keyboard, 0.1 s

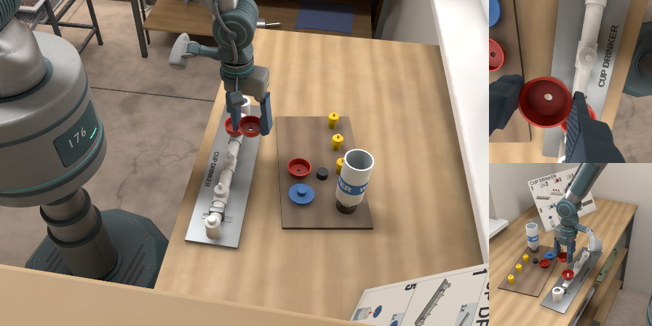R -11 678 714, 2 100 1, -95 1 31, 51. Base. Camera 795, 0 75 66, 100 0 0

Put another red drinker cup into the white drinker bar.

> a15 f3 s12 q3 x10
